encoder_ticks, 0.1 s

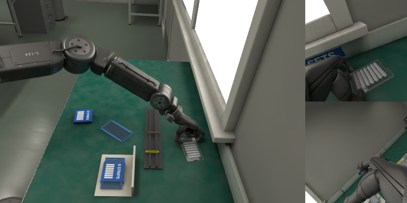R joints 46 43 -32 121 82 -37 74, 486 -30 322, -15 98 -10, 98 16 8, 81, tips 13 -10 103, 18 89 104, 3 90 105, -11 90 102, -24 88 86. L joints 87 93 -121 56 114 -21 27, 363 775 6, 31 -14 -94, -42 -91 0, 30, tips 13 -10 91, 13 -69 91, 5 -36 61, -8 -34 53, -18 -33 48. Torso joints 649. Base. Camera 740 303 630, -63 49 -61, 58 81 5
2567,2532,1689,3420,2983,1623,2892,81,13,-10,103,18,89,104,3,90,105,-11,90,102,-24,88,86,3040,3105,670,2681,3346,1808,2355,30,13,-10,91,13,-69,91,5,-36,61,-8,-34,53,-18,-33,48,649,0,0,2048

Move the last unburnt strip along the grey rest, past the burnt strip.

2567,2532,1689,3420,2983,1624,2892,81,13,-10,103,18,89,104,3,90,105,-11,90,102,-24,88,86,3045,3117,689,2696,3309,1794,2371,31,12,-9,91,13,-68,91,5,-36,61,-9,-34,55,-17,-33,49,649,0,0,2048
